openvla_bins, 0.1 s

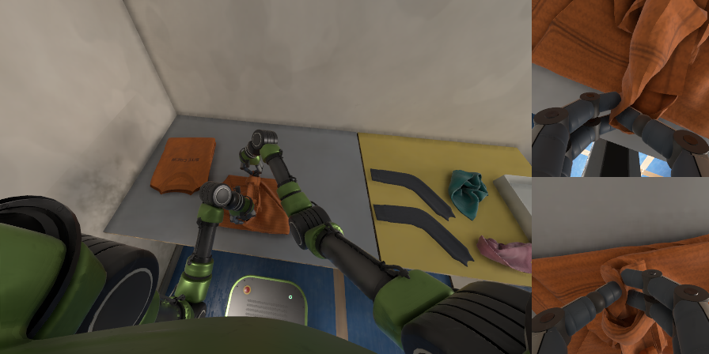R -62 -18 884, 5 57 82, 98 12 -15, 0, tips 0 -7 141, 12 9 144, -12 11 145. L -92 170 757, -5 56 82, 99 -10 13, 0, tips 0 4 140, 12 -8 144, -12 -6 144. Base. Head 8 56. Camera 809, 0 -56 -83

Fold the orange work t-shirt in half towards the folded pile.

123 128 130 128 128 128 0 128 128 128 128 128 128 128 128 128 123 129 130 128 128 128 0 128 128 128 128 128 128 128 128 128 128 128 128 128 128
